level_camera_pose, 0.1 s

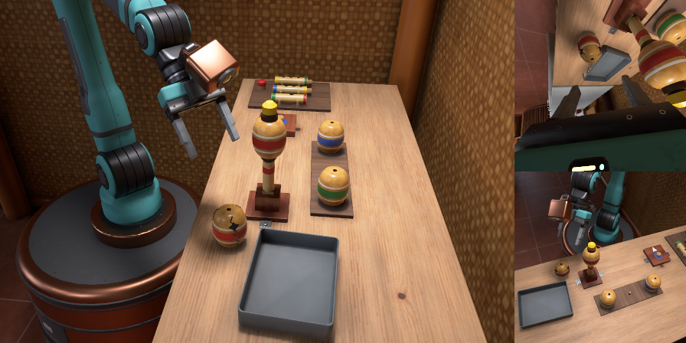R -81 424 713, 41 76 -50, 84 -10 53, 76. Camera 616, 0 56 83, 100 0 0
R480606428541576450584490553076

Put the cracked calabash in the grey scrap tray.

R478620426546564439581496558081
